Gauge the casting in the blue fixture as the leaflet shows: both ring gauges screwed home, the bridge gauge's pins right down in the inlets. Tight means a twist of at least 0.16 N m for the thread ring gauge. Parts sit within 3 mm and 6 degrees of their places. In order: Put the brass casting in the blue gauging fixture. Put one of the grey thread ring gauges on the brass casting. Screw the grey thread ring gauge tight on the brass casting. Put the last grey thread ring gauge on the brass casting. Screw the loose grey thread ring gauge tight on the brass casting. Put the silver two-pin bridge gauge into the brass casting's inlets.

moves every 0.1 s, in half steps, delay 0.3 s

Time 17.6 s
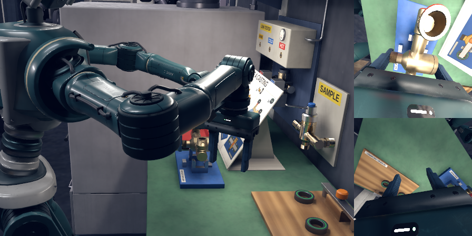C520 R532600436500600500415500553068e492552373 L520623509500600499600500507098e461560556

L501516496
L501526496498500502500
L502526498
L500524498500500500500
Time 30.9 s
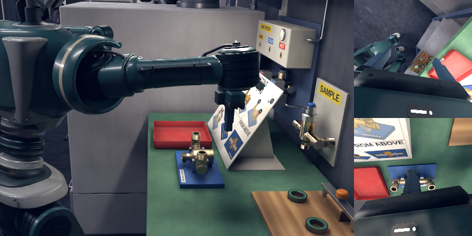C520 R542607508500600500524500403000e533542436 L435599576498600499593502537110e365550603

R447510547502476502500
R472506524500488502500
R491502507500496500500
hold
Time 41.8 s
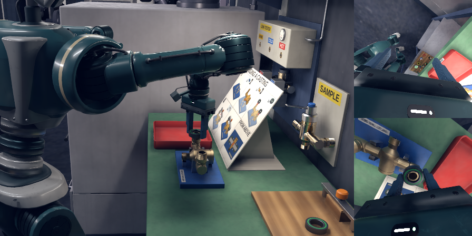C520 R519619527499600499440500580051e534540458 L435599576499600499593502537110e365550603

R502500500500610500500e497490506
R502500500500610500500
R502500500500612500500
R502500498500604500500
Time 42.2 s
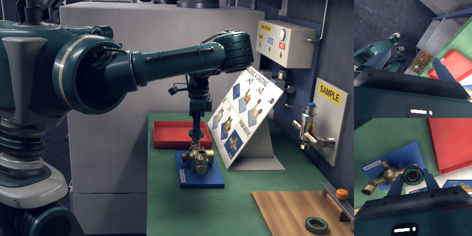C520 R519619527499600499509501600051e534538458 L435599576499600499593502537110e365550603

R502500498500566500500
R500500498500524500500
hold
hold
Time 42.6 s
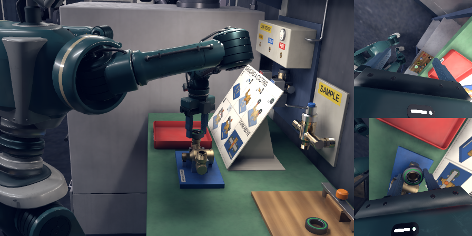C520 R519619527499600499582501558051e533537459 L435599576499600499593502537110e365550603

R500500498500500500514
R500500498500500500510
hold
hold
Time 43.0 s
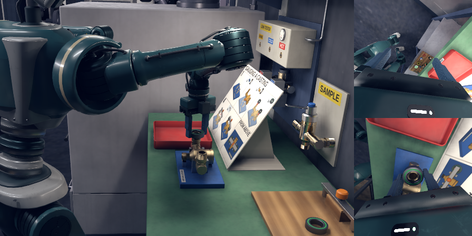C520 R519619527499600499584501554053e533537459 L435599576499600499593502537110e365550603

R500500500500490500500
R500500500500454500500
R500500500500414500500e500502502
R502500500500394500500
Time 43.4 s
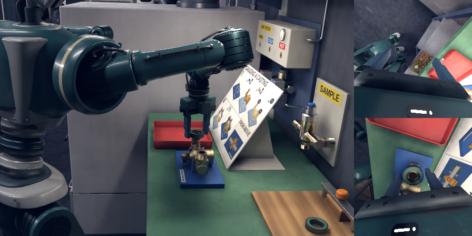C520 R519619527499600499584501554061e533537459 L435599576499600499593502537110e365550603

R500500502500388500500
R500500500500388500500
R500502500500388500500e500500502
R500500500500390500500
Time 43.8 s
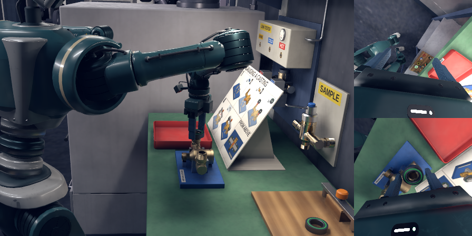C520 R519619527499600499546501589061e534537458 L435599576499600499593502537110e365550603

R500498500500390500500
R500500500500388500500
R500500500500388500500
R500502500500390500500e500500502
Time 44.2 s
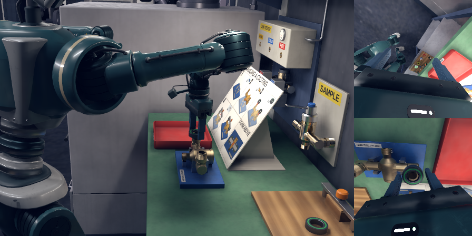C520 R519619527499600499466500594061e534538458 L435599576499600499593502537110e365550603

R500500500500390500500
R500498502500390500500
R500500500500388500500
R502500500500390500500
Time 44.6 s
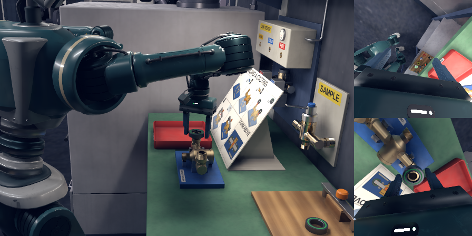C520 R519620527499600499408500538061e534540458 L435599576499600499593502537110e365550603

R500502500500390500500e500500500
R500500500500390500500
R500500500500388500500
R500500500500390500500
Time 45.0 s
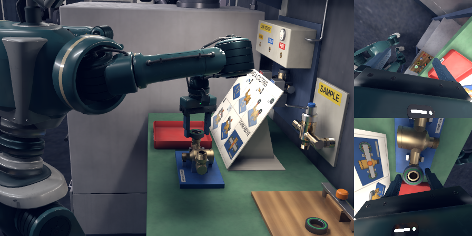C520 R519619527500600499409499458061e534541458 L435599576499600499593502537110e365550603

R500500500500390500500
R500500500498390500500e500500502
R500500500498392500500
R500500500500388500500
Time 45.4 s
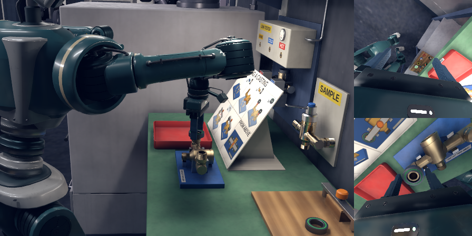C520 R519619528500600500479500402061e535542457 L435599576499600499593502537110e365550603

R500500500500388500500
R500500500498390500500e499498504
R500500500498390500500
R500500502500388502500
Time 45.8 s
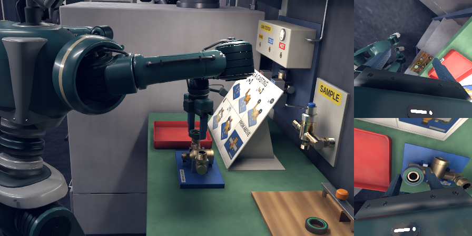C520 R519619527500600500557500418061e535543457 L435599576499600499593502537110e365550603

R500502500500396502500
R502500500500434500500
hold
hold
